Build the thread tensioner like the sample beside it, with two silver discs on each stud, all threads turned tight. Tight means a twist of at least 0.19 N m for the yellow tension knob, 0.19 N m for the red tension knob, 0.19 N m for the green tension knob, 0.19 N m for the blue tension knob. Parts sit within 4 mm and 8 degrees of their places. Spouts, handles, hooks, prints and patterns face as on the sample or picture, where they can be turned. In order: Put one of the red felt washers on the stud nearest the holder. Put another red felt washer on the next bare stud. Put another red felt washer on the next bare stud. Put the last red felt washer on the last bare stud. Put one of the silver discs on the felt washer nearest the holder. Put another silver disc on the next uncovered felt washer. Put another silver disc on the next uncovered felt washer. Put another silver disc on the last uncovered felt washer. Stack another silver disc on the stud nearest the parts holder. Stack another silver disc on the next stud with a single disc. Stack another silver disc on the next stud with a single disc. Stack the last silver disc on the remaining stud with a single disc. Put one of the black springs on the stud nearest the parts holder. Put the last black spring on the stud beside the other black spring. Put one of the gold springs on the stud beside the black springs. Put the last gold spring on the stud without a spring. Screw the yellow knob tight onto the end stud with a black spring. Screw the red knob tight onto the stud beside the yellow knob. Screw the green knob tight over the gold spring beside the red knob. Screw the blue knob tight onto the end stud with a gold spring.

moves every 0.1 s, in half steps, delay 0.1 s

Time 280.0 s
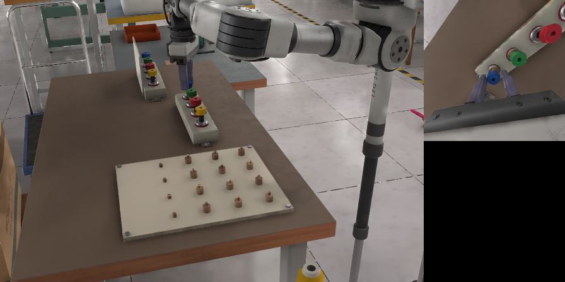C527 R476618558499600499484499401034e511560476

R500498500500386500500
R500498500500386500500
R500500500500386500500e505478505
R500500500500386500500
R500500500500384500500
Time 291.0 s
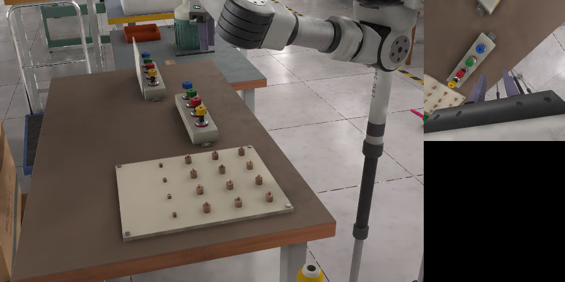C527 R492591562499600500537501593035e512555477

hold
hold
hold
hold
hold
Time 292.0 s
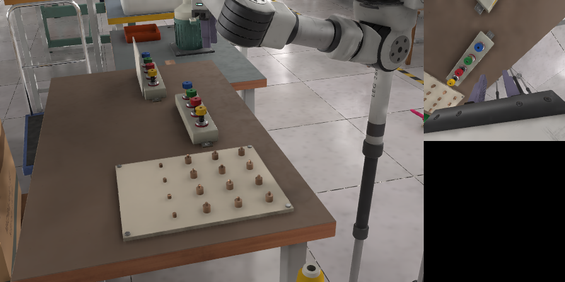C527 R494590563499600500537501593035e512554478

done
